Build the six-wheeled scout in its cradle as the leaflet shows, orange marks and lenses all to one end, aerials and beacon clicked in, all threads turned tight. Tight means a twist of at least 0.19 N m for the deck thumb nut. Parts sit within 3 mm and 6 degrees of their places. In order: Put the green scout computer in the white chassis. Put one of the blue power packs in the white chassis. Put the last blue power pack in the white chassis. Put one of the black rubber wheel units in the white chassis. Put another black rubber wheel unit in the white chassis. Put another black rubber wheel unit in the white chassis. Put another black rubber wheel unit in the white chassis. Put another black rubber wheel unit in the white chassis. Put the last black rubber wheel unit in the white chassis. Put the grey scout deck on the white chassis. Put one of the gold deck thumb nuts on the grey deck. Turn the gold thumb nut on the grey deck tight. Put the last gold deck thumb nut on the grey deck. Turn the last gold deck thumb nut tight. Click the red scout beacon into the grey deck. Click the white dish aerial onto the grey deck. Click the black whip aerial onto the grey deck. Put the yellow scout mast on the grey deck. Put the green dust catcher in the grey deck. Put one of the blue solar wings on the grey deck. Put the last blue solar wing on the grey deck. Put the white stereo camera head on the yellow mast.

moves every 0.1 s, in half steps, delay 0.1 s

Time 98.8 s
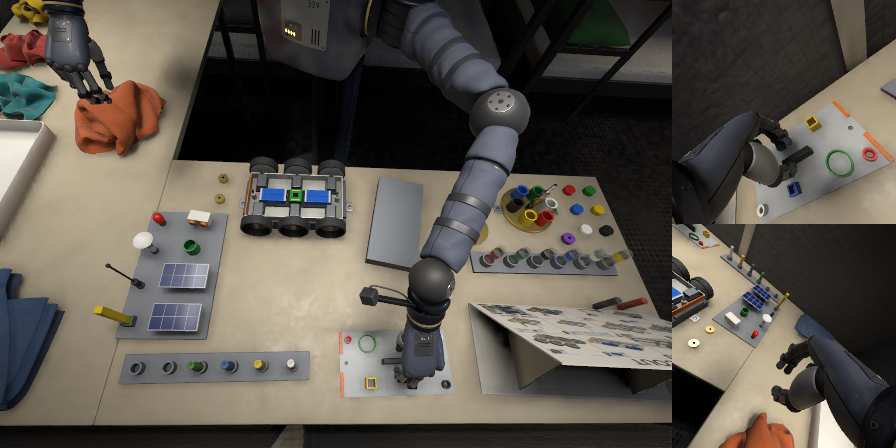C564 R387627389501600500501500400025t515527624i524567625m506567625r490540566l479539559e362598487 L545674260500600500498500600027t515474625i524432626m507433625r490459566l478460560e579599353

L499534498
L499530498t500494500i499506500m500504500
L500520500500498500500i499507500m500505500
L501512502t500494500m500505500
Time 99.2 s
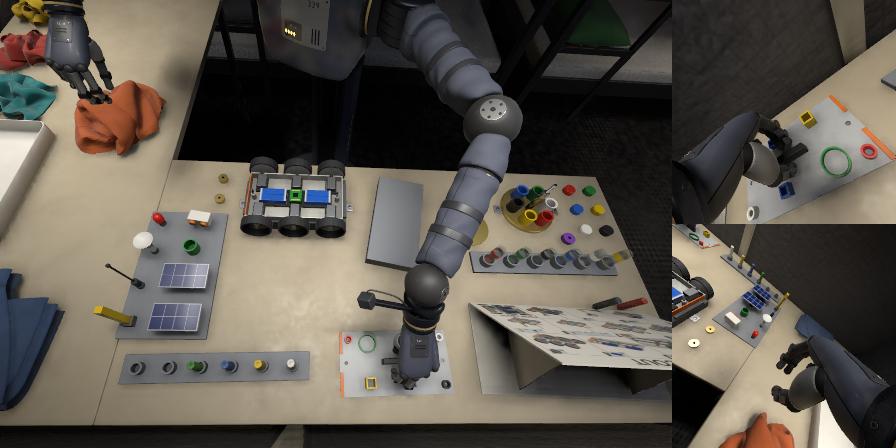C564 R387627389501600500501500400025t515527624i524567625m506567625r490540566l479539559e362598487 L544680260500600500498500600025t515473625i524433626m507434625r490459566l478460560e577602352

L500506500t500495499i500504499
L500502500t501486496i499507498m499506498r500500498l500500498
Lt500499500i501500500m500501500r500500501l500501500
Lt500503500m500503500
